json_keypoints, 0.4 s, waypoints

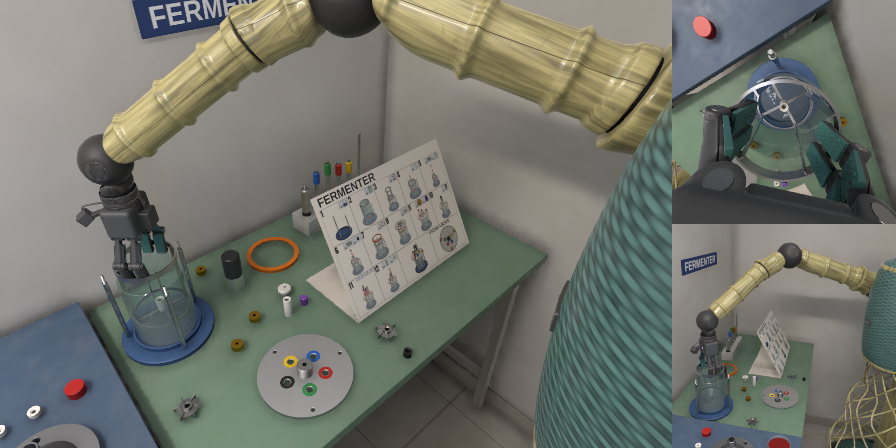R 910 66 200, -1 -1 -100, 50 -87 1, 82. Base. Camera 208 408 784, 46 -66 -59, -83 -56 -2
{"arm": {"points": [911.1, 67.5, 319.8, 884.3, 109.9, 199.5, 935.2, 21.9, 200.1]}, "base": [0.0, 0.0, 0.000]}

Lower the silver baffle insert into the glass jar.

{"arm": {"points": [909.5, 68.2, 271.5, 882.6, 111.3, 151.2, 934.2, 21.9, 151.9]}, "base": [0.2, 0.0, 0.000]}
